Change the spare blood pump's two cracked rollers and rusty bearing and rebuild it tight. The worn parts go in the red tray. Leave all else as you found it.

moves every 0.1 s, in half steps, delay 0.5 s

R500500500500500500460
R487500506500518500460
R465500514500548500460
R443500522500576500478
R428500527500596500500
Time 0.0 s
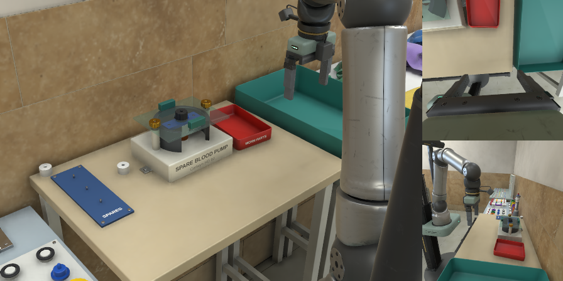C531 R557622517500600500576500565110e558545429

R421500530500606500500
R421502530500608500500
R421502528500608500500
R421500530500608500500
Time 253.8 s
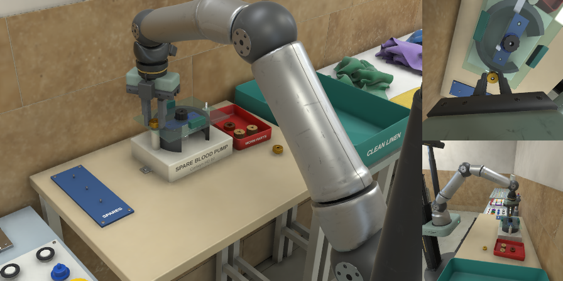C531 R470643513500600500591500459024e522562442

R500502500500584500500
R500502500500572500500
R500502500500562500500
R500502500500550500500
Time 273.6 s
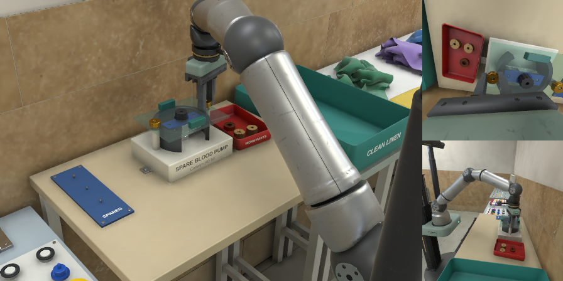C531 R500643538500600500443500418024e519571451

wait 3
R500500500500488500500
R500500500500450500500
R502500498500414500500
R502500498500400500500
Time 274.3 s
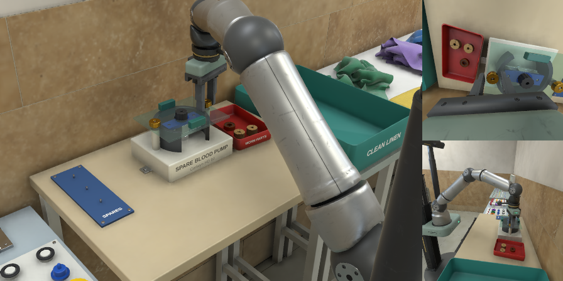C531 R500643538500600500443500418035e519571451

R500500500500398500500
R498498502500398500500
R500498500500398500500
R500500500500398500500
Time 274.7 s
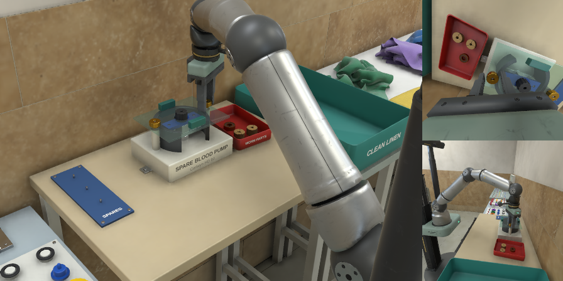C531 R500643538500600500466500406035e520570451

R500500500500398500500
R500498500500398500500
R500498500500398500500
R500500500500398500500
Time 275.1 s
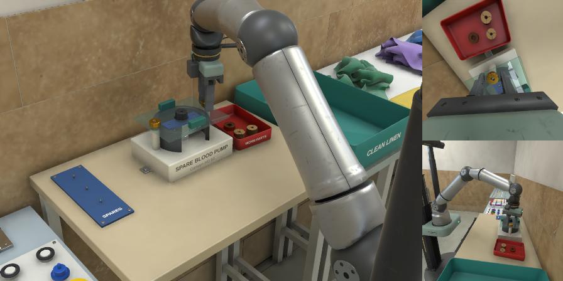C531 R500643538500600500550500414035e526568453

R500500500500398500500
R500500500500398500500
R500500500500398500500
R500500500500398500500
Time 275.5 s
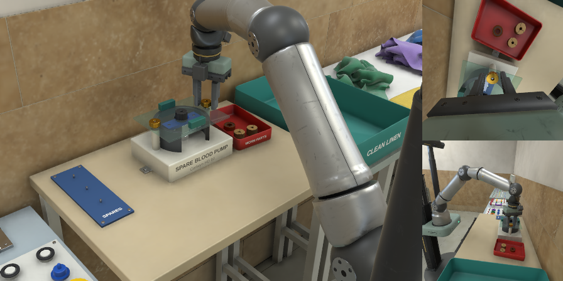C531 R500643538500600500597500475035e530567454

R500500500500398500500
R500500500500398500500
R500500500500398500500
R500498500500398500500
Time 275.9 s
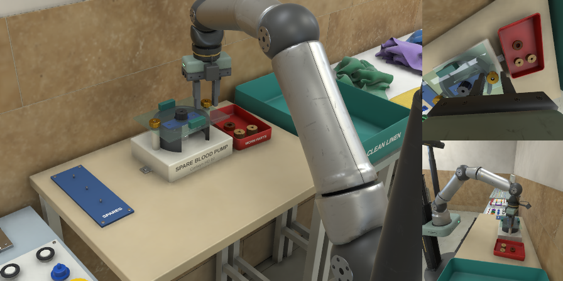C531 R500643538500600500586500551035e535567456

R500500500500398500500
R500500500500398500500
R500500500500398500500
R500498500500398500500
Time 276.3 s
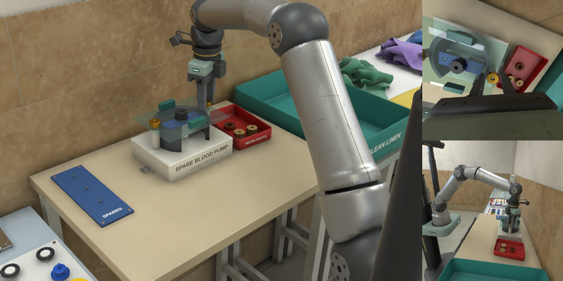C531 R500643538500600500525500597035e539567458

R500498500500408500500
R500500500500446500500
hold
R500500500500498500500
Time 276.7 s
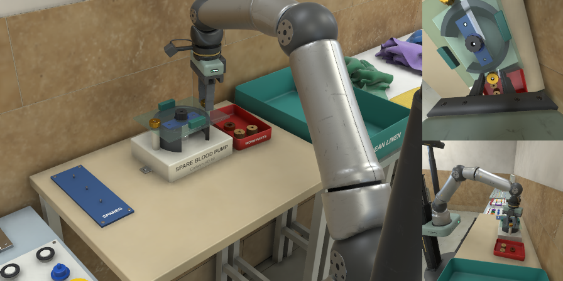C531 R500643538500600500449500586035e543568460

R500500500500500500465
hold
R500500500
hold
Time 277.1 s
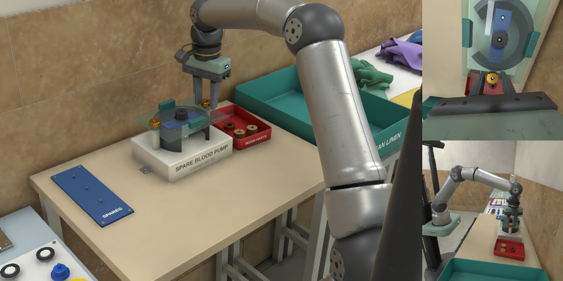C531 R500643538500600500418500557035e545568462

R500500500500510500500
R500500500500548500500
R500500500500584500500
R500500500500600500500
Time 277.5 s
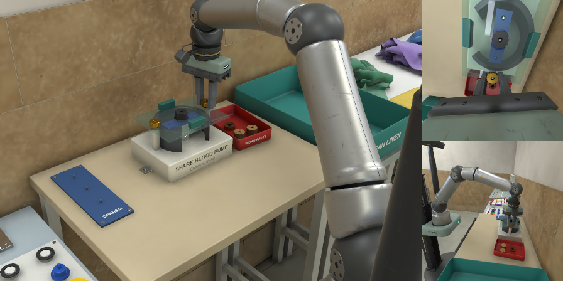C531 R500643538500600500418500557024e545568462

R500500500500602500500
R500500500500602500500
R500500500500602500500
R500500500500602498500
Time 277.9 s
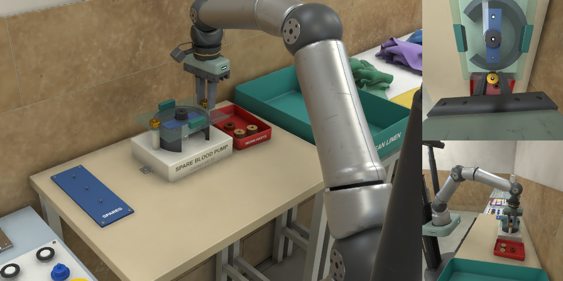C531 R500643538500600500442500581024e543568461

R500500500500602498500
R500500500500602500500
R500500500500602500500
R500500500500602500500
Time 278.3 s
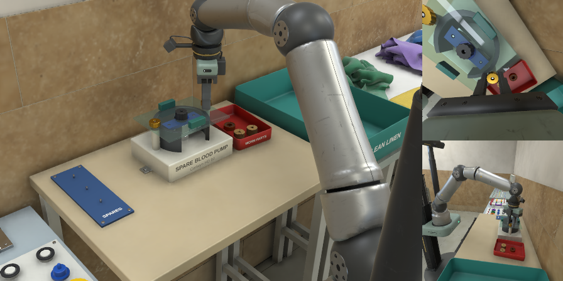C531 R500643538500600500516500599024e539567458

R500500500500602500500
R500500500500602500500
R500500500500604500500
R500500500500602500500
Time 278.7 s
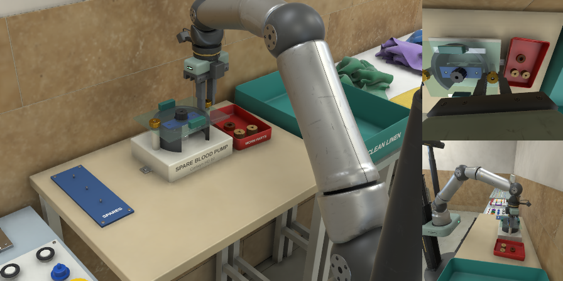C531 R500643538500600500581500559024e535567456

R500500500500602500500
R500500500500602500500
R500500500498602500500
R500500500498602500500
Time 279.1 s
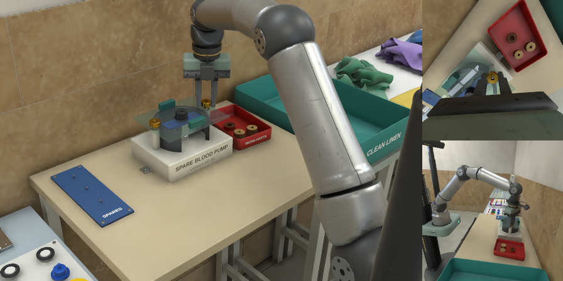C531 R500643538500600500599500484024e530567455

R500502500500602500500
R500502500500602500500
R500502500500602500500
R500502500500602500500
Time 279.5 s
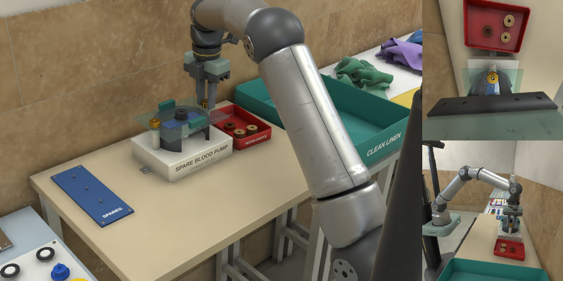C531 R500643538500600500558500419024e526568453

R500502500500592500500
R500502500500556500500
hold
hold
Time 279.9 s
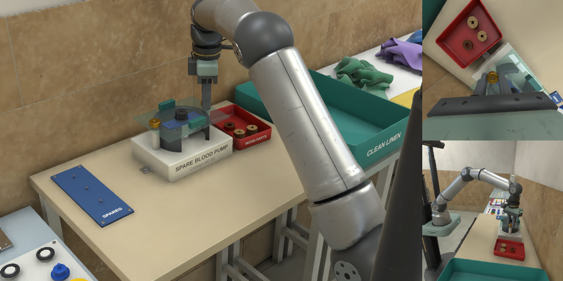C531 R500643538500600500484500401024e521569451

R500500500500500500511
hold
hold
R500500500500472500500
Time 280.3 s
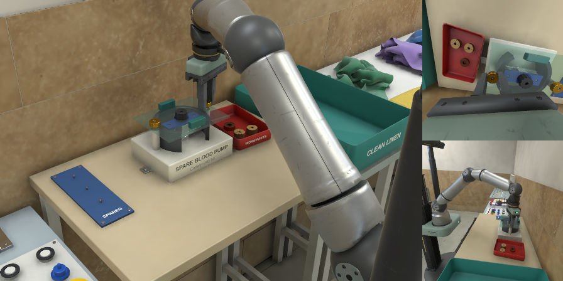C531 R500643538500600500443500418024e519570451

R500500500500430500500
R500500500500406500500
R500500500500398500500
R500498500500398500500
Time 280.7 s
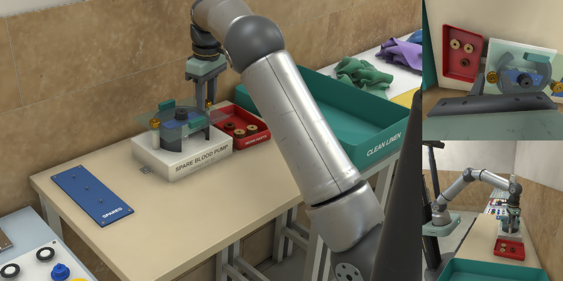C531 R500643538500600500443500418035e519570451

R500498500500398500500
R500500500500398500500
R500500500500398500500
R500500500500398500500
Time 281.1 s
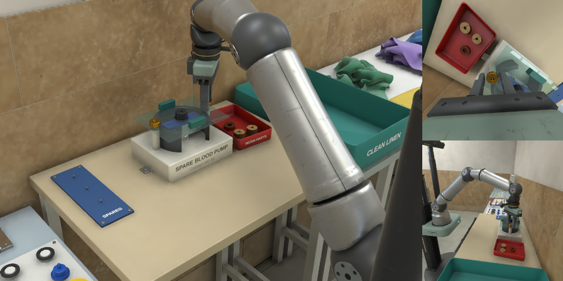C531 R500643538500600500504500400035e523569452

R500500500500398500500
R500500500500398500500
R500500500500398500500
R500500500500398500500
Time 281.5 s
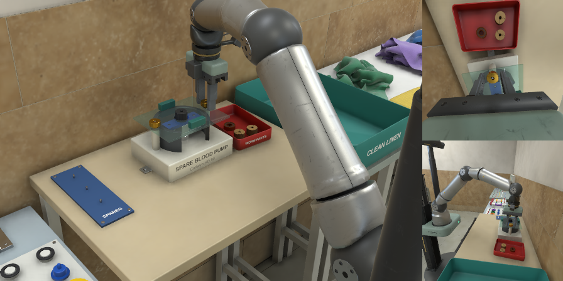C531 R500643538500600500573500432035e527568453

R500500500500398500500
R500500500500398500500
R500500500500396500500
R502500500500398500500
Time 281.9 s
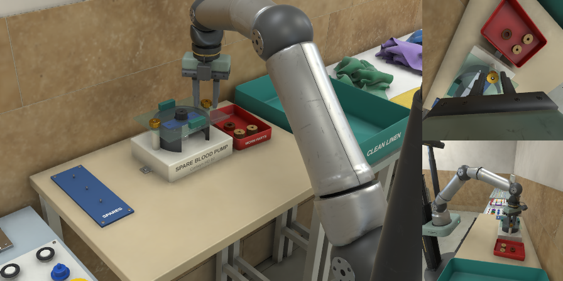C531 R500643538500600500600500504035e532567455

R500500500500398500500
R500500500500398500500
R500500500500400500500
R500500500500398500500
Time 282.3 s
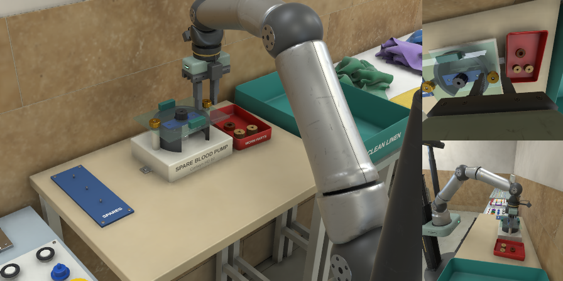C531 R500643538500600500568500574035e536567457

R500500500500398500500
R500500500500398500500
R500500500500398500500
R500500500500426500500
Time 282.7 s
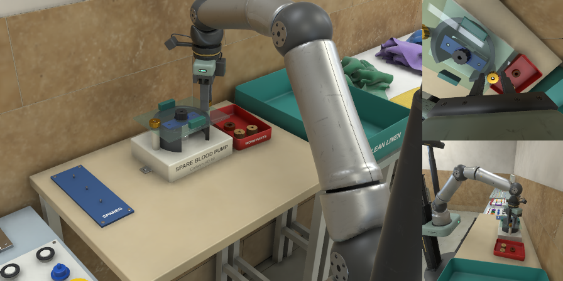C531 R500643538500600500496500600035e540567459

R500498500500466500500
hold
R500500500500500500465
hold
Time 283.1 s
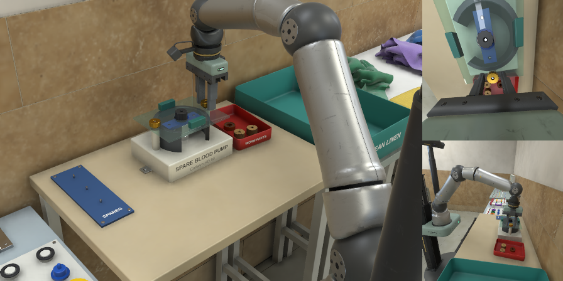C531 R500643538500600500427500568035e545568461

hold
hold
hold
R500500500500528500500
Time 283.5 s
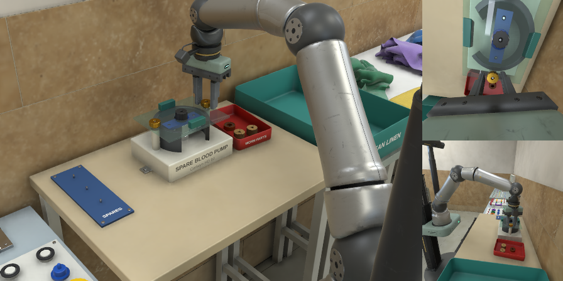C531 R500643538500600500417500556035e545568462

R500500500500568500500
R500502500500592500500
R500502500500600500500
R500502500500600500500
R500502500500600500500
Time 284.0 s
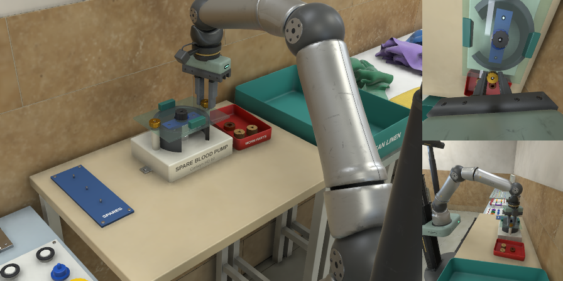C531 R500643538500600500422500563024e545568461

R500502500500600500500
R500502500500600500500
R500502500500600500500
R500502500500598500500
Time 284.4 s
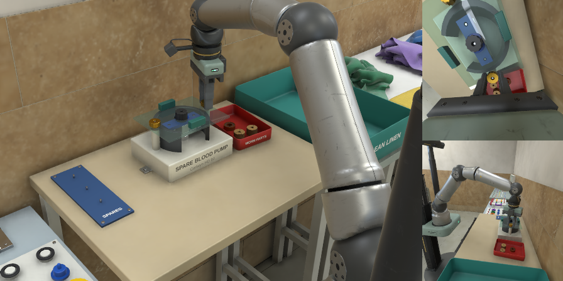C531 R500643538500600500485500599024e541567459

R500502500500600500500
R500502500500600500500
R500502500500600500500
R500502500500600500500
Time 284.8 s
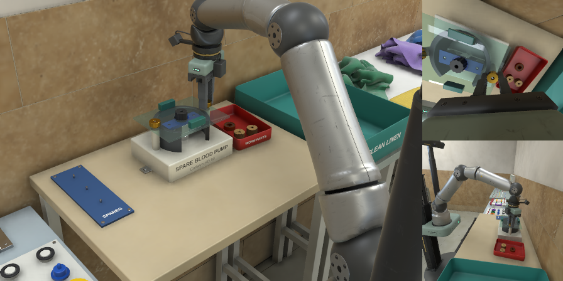C531 R500643538500600500558500582024e537567457

R500502500500600500500
R500502500500600500500
R500502500498598500500
R500502500498600500500
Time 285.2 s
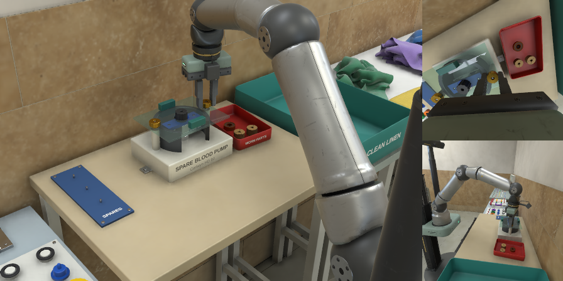C531 R500643538500600500596500528024e534567456

R500502500500600500500
R500502500500600500500
R500502500500600500500
R500502500500600500500
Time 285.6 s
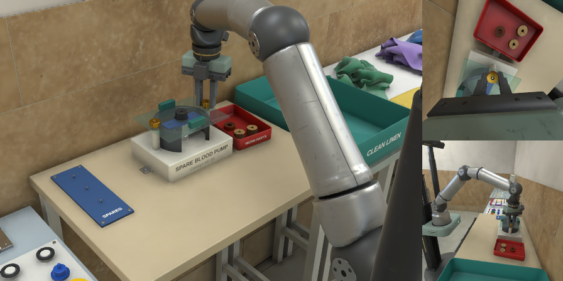C531 R500643538500600500584500446024e528568454

R500502500500594500500
R500502500500588500500
R500502500500578500500
R500502500500566500500
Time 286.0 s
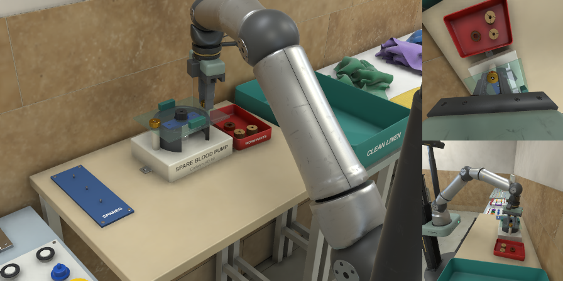C531 R500643538500600500522500403024e524569452

R500502500500554500500
R500502500498540500500
R500502500498524500500
R500502500500512500500
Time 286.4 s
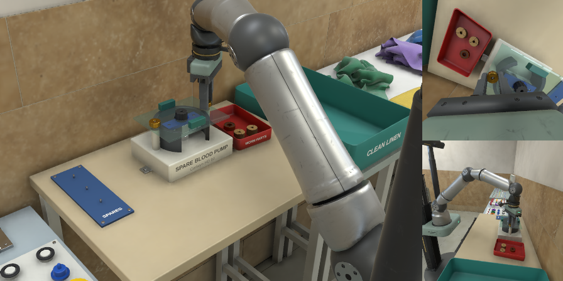C531 R500643538500600500463500407024e521570451

hold
hold
R500502500500504500510
hold
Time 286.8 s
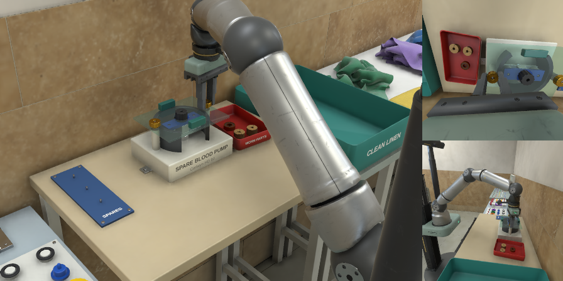C531 R500643538500600500433500426024e518571451

hold
hold
R500494500
R500474500
R500456500500492500500
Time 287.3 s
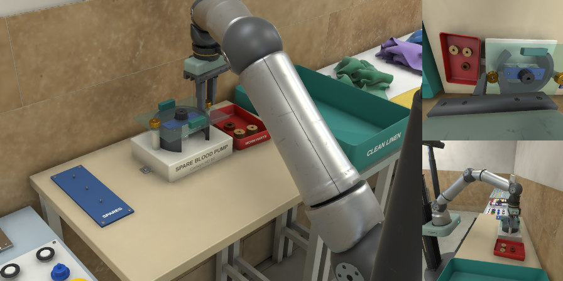C531 R500643538500600500432500427024e518571451

R500448500500458500500
R500448500500424500540
R502446498500406500540
R503448496500400500540
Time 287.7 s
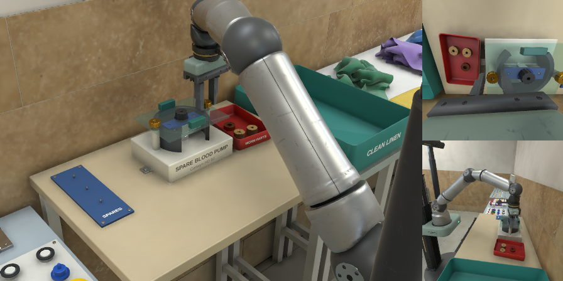C531 R500642538500600500431500428034e518570450

R501452494500398500522
R503450493500398500500
R504450491500398500500
R507452487500398500500
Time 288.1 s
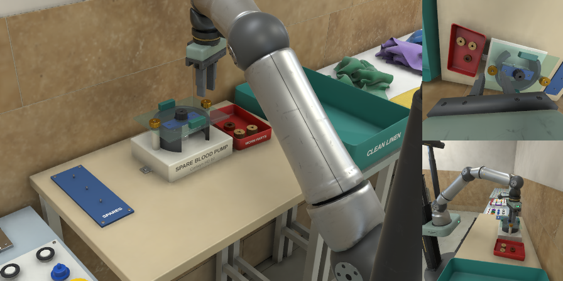C531 R500630538500600500464500407052e523568450

R508456481500400500500
R511458476500400500500
R514466470498398500500
R515476462498406500500
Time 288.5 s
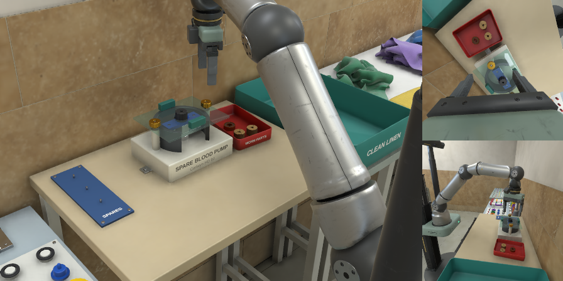C531 R501619537500600500541500409090e528565450

R517492463500440500500
R515500466500472500500
R508504481500490500500
hold
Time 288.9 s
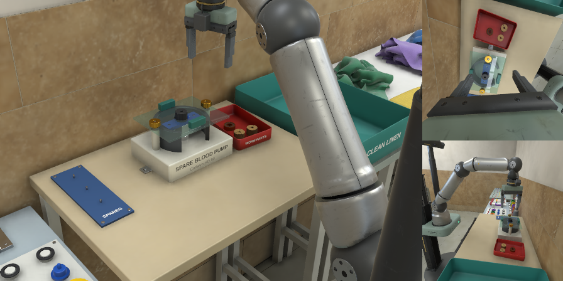C531 R503609532500600501593500463090e534559446

hold
hold
hold
hold
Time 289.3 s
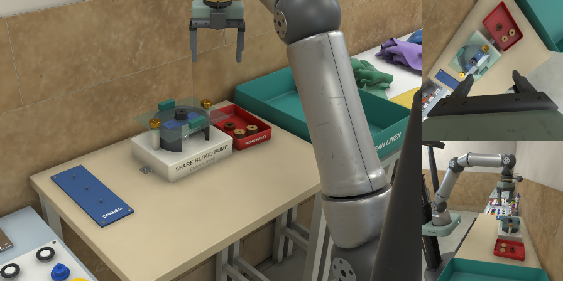C531 R506608525500600500600500502090e538554440

hold
hold
hold
hold
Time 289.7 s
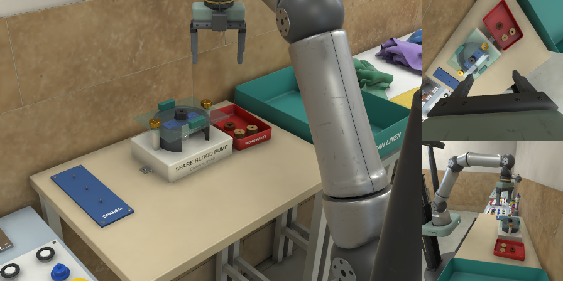C531 R506608524500600500600500502090e538554440

hold
hold
hold
hold
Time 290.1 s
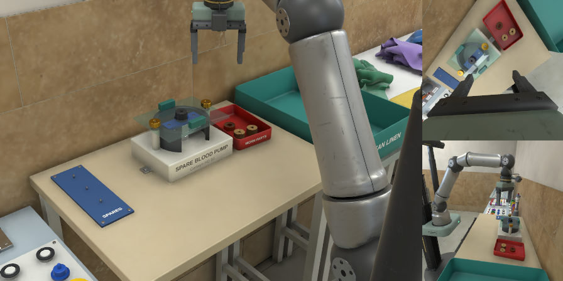C531 R506608524500600500600500502090e538554440

done
